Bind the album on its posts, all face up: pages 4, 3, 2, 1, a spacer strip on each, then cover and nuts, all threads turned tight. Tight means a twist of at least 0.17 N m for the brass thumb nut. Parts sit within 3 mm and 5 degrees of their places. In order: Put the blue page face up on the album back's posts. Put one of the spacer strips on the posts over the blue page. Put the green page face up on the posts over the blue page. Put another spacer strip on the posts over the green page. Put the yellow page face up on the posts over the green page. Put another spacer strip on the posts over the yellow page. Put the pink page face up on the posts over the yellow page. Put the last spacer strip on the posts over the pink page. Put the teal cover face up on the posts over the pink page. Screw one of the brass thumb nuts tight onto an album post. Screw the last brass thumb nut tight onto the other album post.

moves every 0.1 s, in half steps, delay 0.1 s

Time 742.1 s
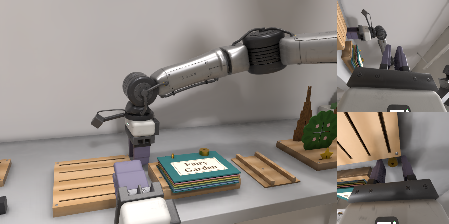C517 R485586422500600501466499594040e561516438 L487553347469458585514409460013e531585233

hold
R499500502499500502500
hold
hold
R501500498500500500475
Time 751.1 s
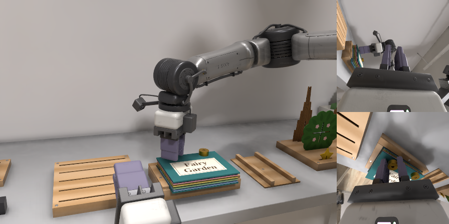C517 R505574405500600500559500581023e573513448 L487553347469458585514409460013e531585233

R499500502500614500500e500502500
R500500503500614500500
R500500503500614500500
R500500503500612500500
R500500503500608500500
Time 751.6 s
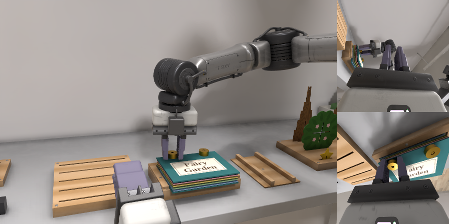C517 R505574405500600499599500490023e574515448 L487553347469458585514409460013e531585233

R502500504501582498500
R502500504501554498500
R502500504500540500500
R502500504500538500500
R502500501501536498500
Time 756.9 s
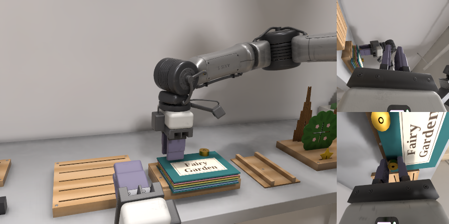C517 R505574405500600500520500402022e574515448 L487553347469458585514409460013e531584233

R499500502500610500500
R500500500500616500500
R500500500500616500500e500504500
R500500500500614500490
R500500500500614500500
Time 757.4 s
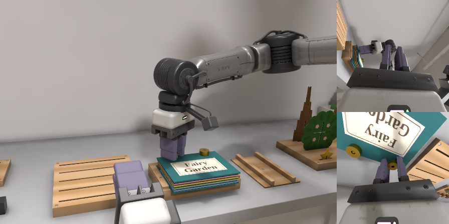C517 R505574405500600500426500432022e574517448 L487553347469458585514409460013e531585233

R500500500500614500500
R500500500500614500500
R500500500500616500500
R500500500500616500500
R500500500500614500500
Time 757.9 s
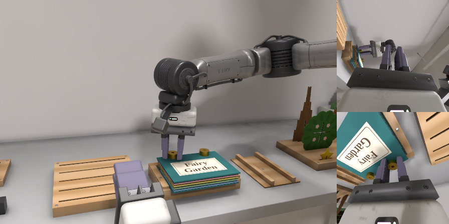C517 R505574405500600500405500530022e575521447 L487553347469458585514409460013e531585233

R500500500500614500500
R500500500500614500500
R500500500500616500500
R500500500500616500500
R500500500500614500500
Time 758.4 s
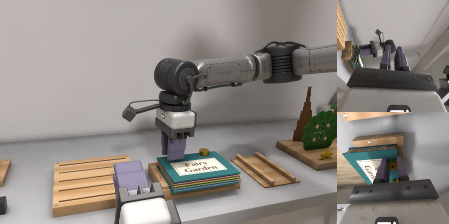C517 R505574405500600500479500598022e576525447 L487553347469458585514409460013e531585233

R500500500500614500500e500510497
R500500500500614500500
R500500500500616500500
R499500502500614500500
R499500502500614500500
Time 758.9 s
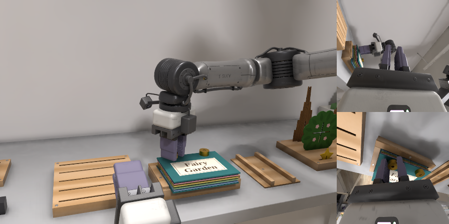C517 R505574405500600500574500567022e576529446 L487553347469458585514409460013e531585233

R499500502500614500500
R499500502500616500500
R499500502500616500500
R499500502500616500500
R499500502500616500500
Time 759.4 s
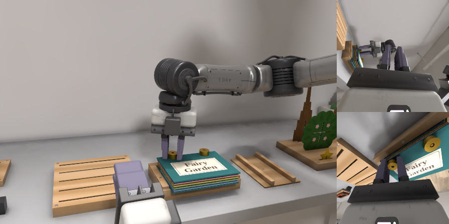C517 R505574405500600500595500468022e577534444 L487553347469458585514409460013e531585233

R499500502500606500500
R499500502500568500500e504508498
hold
hold
R499500502500500500500
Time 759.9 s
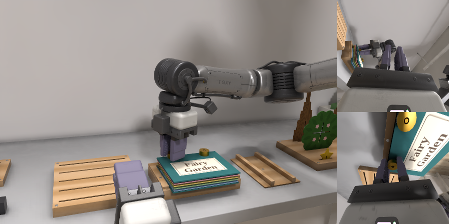C517 R505574405500600500567500426022e577536443 L487553347469458585514409460013e531585233

R499500502500500500510
R499500502500504500500
R499500502500500500500e503514495
R500500500500458500500
R501502498500412500500
R500500500500388500500
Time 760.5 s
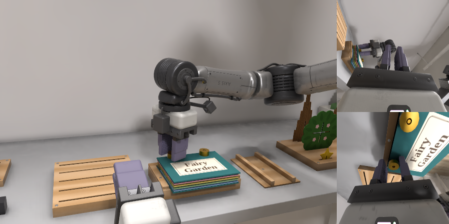C517 R505574405500600500580500440032e577536443 L487553347469458585514409460013e531585233

R500500500500384500500
R500500500500386500500
R501500498500386500500
R500500500500384500500
R500500500500384500500
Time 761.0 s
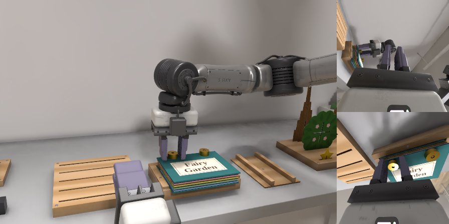C517 R505574405500600500592500540032e576531445 L487553347469458585514409460013e531585233

R500500500500386500500
R500500500500386500500
R500498500500384500500
R500498500500384500500
R500500500500384500500
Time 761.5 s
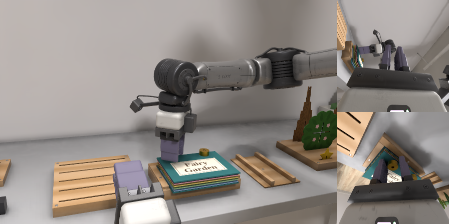C517 R505574405500600500511500599032e576526446 L487553347469458585514409460013e531585233

R500500500500384500500
R500500500500386500500
R500500500500386500500
R500500500500384500500
R500500500500384500500
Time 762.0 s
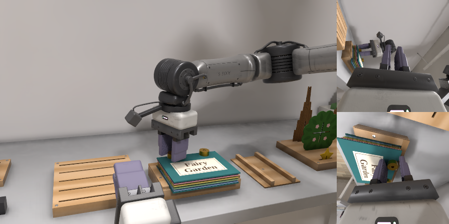C517 R505574405500600500419500558032e575523447 L487553347469458585514409460013e531585233

R500500500500386500500
R500500500500386500500
R500500500500384500500
R500500500500384500500
R500500500500386500500
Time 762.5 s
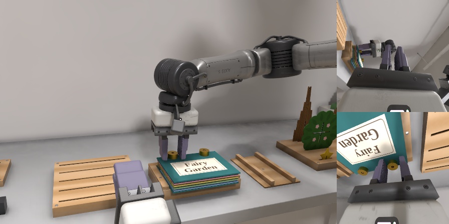C517 R505574405500600500410500457032e575519448 L487553347469458585514409460013e531585233

R500500500500386500500
R500500500500384500500
R500500500500384500500
R500498500500384500500
R500500500500392500500
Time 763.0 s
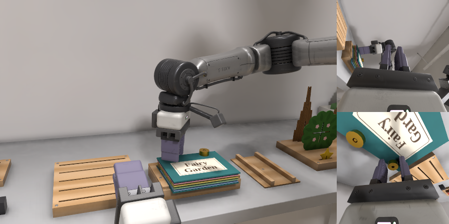C517 R505574405500600500493500400032e574516448 L487553347469458585514409460013e531585233

R500500500500432500500
R500500500500476500500
hold
hold
R500500500500504500482
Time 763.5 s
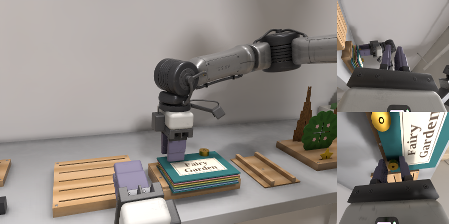C517 R505574405500600500533500406032e574516448 L487553347469458585514409460013e531585233

R500500500500516500500e496492499
R500500500500552500500
R500500500500590500500
R500500500500610500500
R500500500500614500500
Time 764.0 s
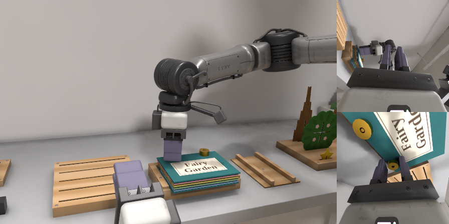C517 R505574405500600500476500403026e574516448 L487553347469458585514409460013e531585233

R500500500500614500500
R500500500500614500500
R500500500500614500500
R500500500500614500500
R500500500500614500500
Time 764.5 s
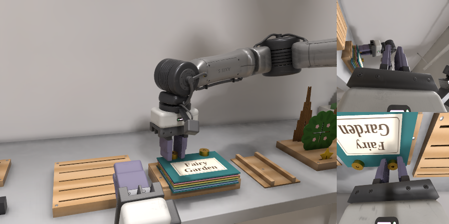C517 R505574405500600500404500472023e575520448 L487553347469458585514409460013e531585233

R500500500500614500500
R500500500500614500500
R500500500500614500500
R500500500500614500500
R500500500500614500500
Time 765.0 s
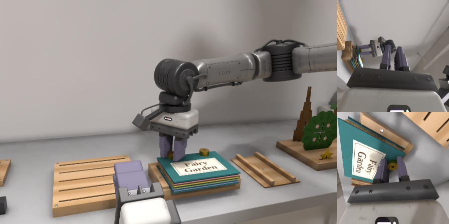C517 R505574405500600500427500569023e575523447 L487553347469458585514409460013e531585233

R498500499500614500500
R498500499500614500500
R500500500500614500500
R500500500500614500500
R500500500500614500500e502510497
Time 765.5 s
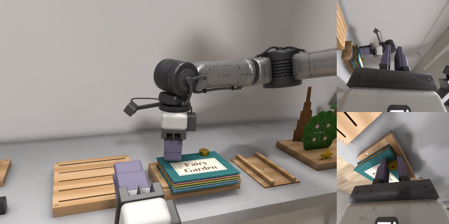C517 R505574405500600500523500597023e576528446 L487553347469458585514409460013e531585233

R499500502500612500500
R499500502500612500500
R499500502500614500500
R499500502502614501500
R499502502502614501500
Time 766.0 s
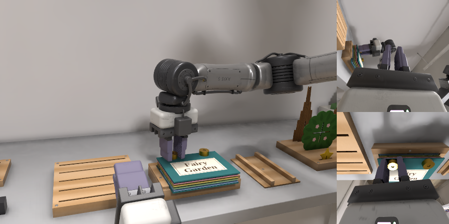C517 R505574405500600500595500530023e576532445 L487553347469458585514409460013e531585233

R499502502500614500500
R499502502500614500500
R499502502500614500500
R500502503500606500500
R500502503500568500500
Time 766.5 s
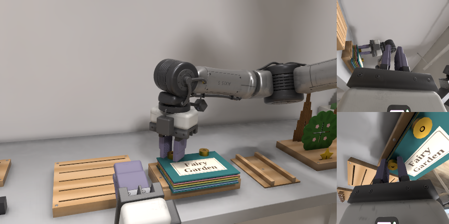C517 R505574405500600500575500434023e577538442 L487553347469458585514409460013e531585233

R500500503500526500500
hold
hold
R500500503500504500510
R500502503500500500508
R502502501500458500500
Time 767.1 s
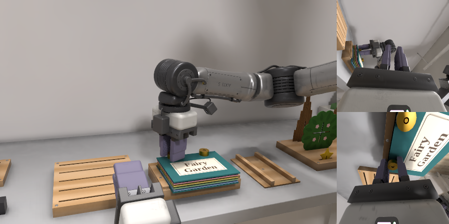C517 R505574405500600500565500424023e577539442 L487553347469458585514409460013e531585233

R502500501500412500500
R500498500500388500500
R498500499500386500500
R500502500500384500500
R502500501500386500500
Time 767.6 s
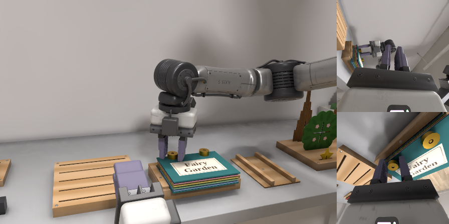C517 R505575405500600500600500498031e577534444 L487553347469458585514409460013e531585233

R500500500500384500500
R500498500500384500500
R500500500500386500500
R500500500500386500500
R500500500500384500500
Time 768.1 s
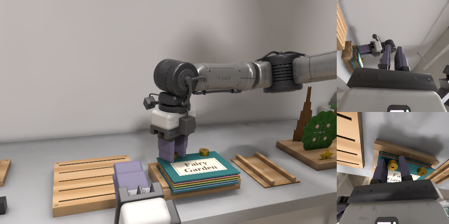C517 R505575406500600500551499586031e576529446 L487553347469458585514409460013e531585233

R500498500500384500500
R500500500500384500500
R500500500500386500500e498478506
R500500500500386500500
R500500500500386500500
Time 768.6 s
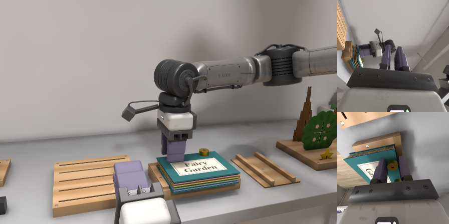C517 R505575405500600501451499587031e575524447 L487553347469458585514409460013e531585233

R500500500500384500500
R500500500500384500500
R500500500500384500500
R500500500500386500500
R500500500500386500500
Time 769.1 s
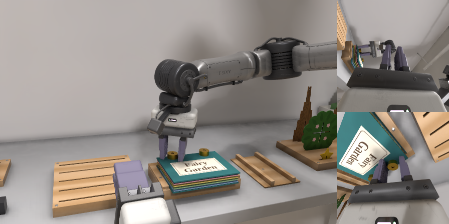C517 R505575405499600500400499499031e575520448 L487553347469458585514409460013e531585233

R500500500501386498500
R499498502501386498500
R500500500500384500500
R500500500500384500500
R500500500500386500500
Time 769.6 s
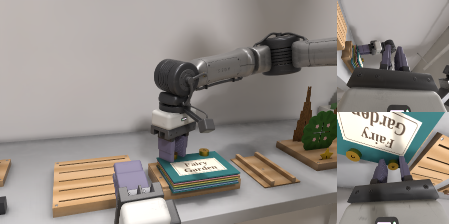C517 R505575405499600500451500413031e575517448 L487553347469458585514409460013e531585233

R500500500500386500500
R500500500501392498500
R500500500501432498500
R500500500500474500500
hold
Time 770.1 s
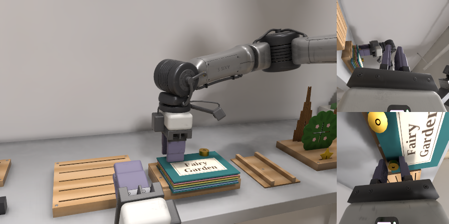C517 R505575406500600500531500405031e574516448 L487553347469458585514409460013e531585233

hold
R500500500500506500483
R500500500500516500500
R500500500500554500500e500498500
R500500500500592500500
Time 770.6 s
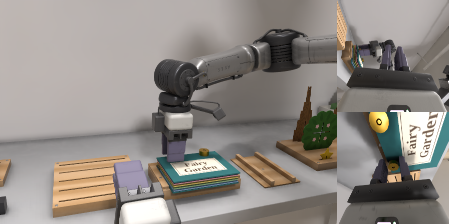C517 R505575406500600500523500403031e574516448 L487553347469458585514409460013e531585233

R500500500500608500500
R500500500500612500500
R500500500500614500500
R500500500500614500500
R499500502500614500500
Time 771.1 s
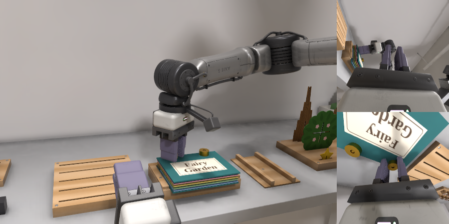C517 R505575405500600500430500428022e574518448 L487553347469458585514409460013e531585233

R499500502500614500500
R500500500500612500500
R500500500500614500490
R500500500500614500500
R500500500500614500500e503508500
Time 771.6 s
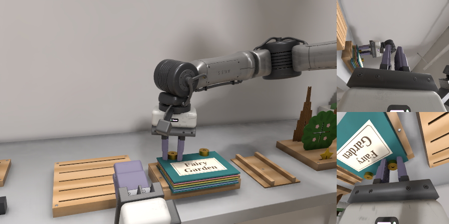C517 R505575405500600500403500524022e575522447 L487553347469458585514409460013e531585233

R500500500500614500500
R500500500500614500500
R500500500500614500500
R500500500500614500500
R500500500500614500500
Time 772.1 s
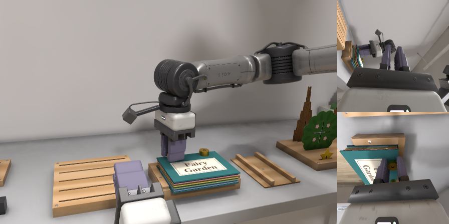C517 R505575405500600500472500596022e576526446 L487553347469458585514409460013e531585233

R500500500500614500500
R499500502500614500500
R499500502500614500500
R499500502500612500500
R499500502500614500500
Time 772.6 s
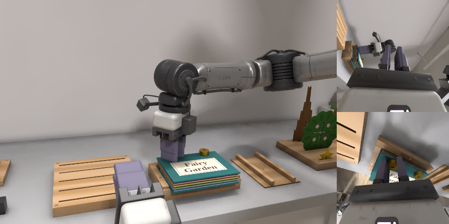C517 R505575405500600500569500573022e576531445 L487553347469458585514409460013e531585233

R499500502500614500500
R499500502500614500500e501514496
R499500502500614500500
R499500502500614500500
R500502503500612500500
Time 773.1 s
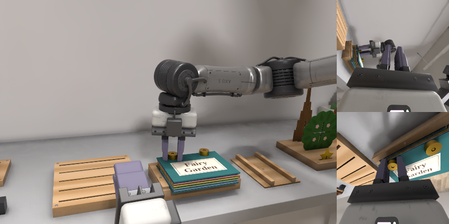C517 R505575405500600500597500477022e577535444 L487553347469458585514409460013e531585233

R500502503500606500500
R500500503500568500500
R500500503500526500500
hold
hold
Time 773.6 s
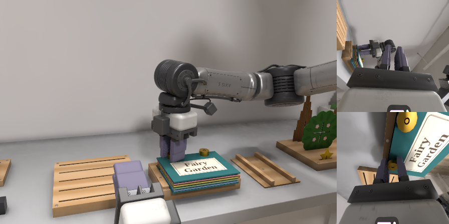C517 R505575405500600500567500425022e577539443 L487553347469458585514409460013e531585233

R500500503500504500510
R500500503500500500500
R500500503500458500500
R500500503500412500500
R500500500500388500500
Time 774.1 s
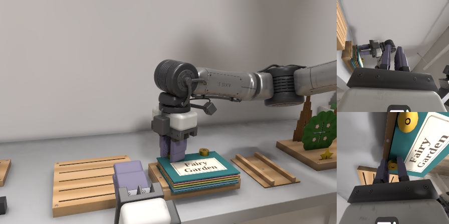C517 R505575406500600500579500439031e577537443 L487553347469458585514409460013e531585233

R500502497500384500500
R500500497500384500500
R500500500500386500500
R502500501500386500500
R502500501500386500500
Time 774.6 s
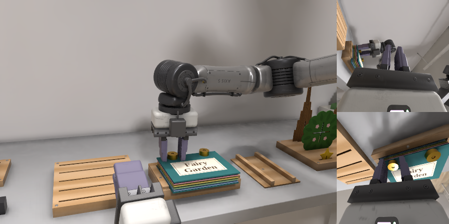C517 R505575405500600500592500539032e576532445 L487553347469458585514409460013e531585233

R500498500500384500500
R500498500500384500500
R498500499500386500500
R500500500500386500500
R500500500500386500500
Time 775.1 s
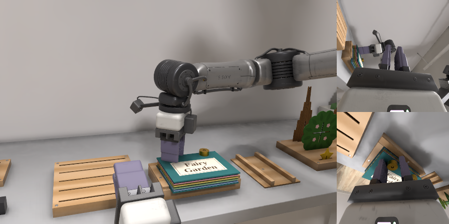C517 R505575405500600500512500599032e576527446 L487553347469458585514409460013e531585233

R500500500500386500500
R500500500500384500500
R500500500500384500500
R500498500500386500500
R500500500500386500500
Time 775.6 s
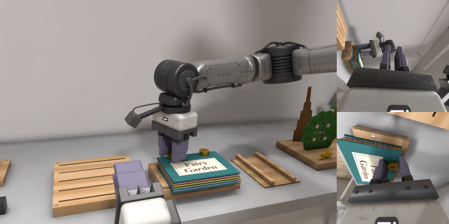C517 R505575405500600501420499559032e575523447 L487553347469458585514409460013e531585233

R500500500500384500500
R500500500500384500500
R500498500500386500500
R500500500501386498500
R500500500501386498500
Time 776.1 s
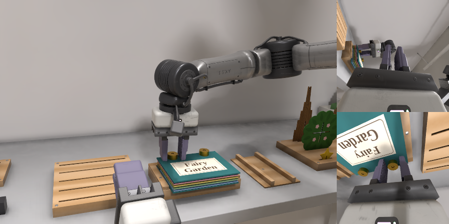C517 R505575405499600500408500460032e575519448 L487553347469458585514409460013e531585233

R500500500500384500500
R500500500498384499500
R500500500500394500500e499484502
R500500500500432500500
R500500500
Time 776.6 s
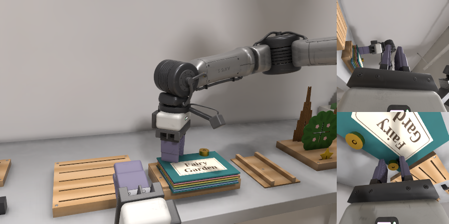C517 R505575405500600500484500401032e574516448 L487552347469458585514409460013e531584233

hold
hold
R500500500500504500482
R500500500500514500500
R500500500500544500500
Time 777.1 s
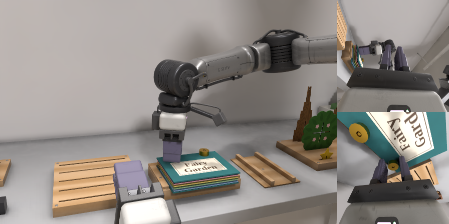C517 R505575405500600500487500401032e574516448 L487553347469458585514409460013e531584233

R500500500500574500500
R500500500500590500500
R502500501500592500500
R502500501500592500500
R500500500500592500500
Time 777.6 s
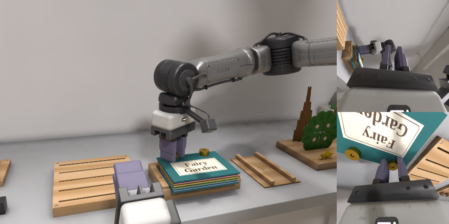C517 R505575405500600500426500433023e575519448 L487553347469458585514409460013e531584233

R500500500500592500500
R500500500500592500500
R500500500500592500500
R500500500500594500500
R500500500500594500500e500504500
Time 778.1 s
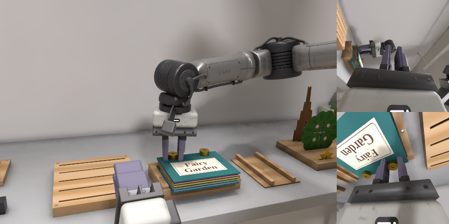C517 R505575405500600500401500512023e575522447 L487553347469458585514409460013e531584233

R500500500500592500500
R500500500500592500500
R500500500500592500500
R500500500500592500500
R500500500500592500500
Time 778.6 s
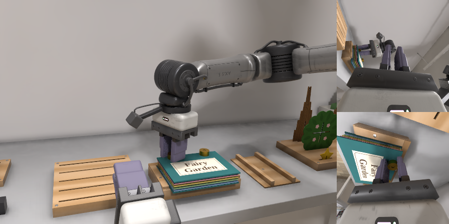C517 R505575405500600500443500582023e576524447 L487553347469458585514409460013e531585233

R500500500500592500500
R500500500500594500500
R499500502500594500500
R499500502500588500500
R499500502500568500500
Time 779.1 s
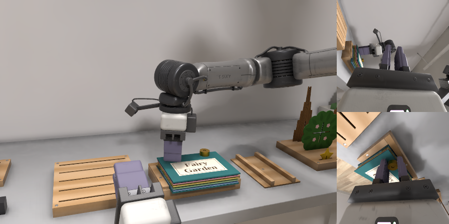C517 R505575405500600500524500597022e576528446 L487553347469458585514409460013e531585233

R500502500500544500500
R500502500500534500500
R500502500500532500500
R500502500500532500500
R500502500500532500500
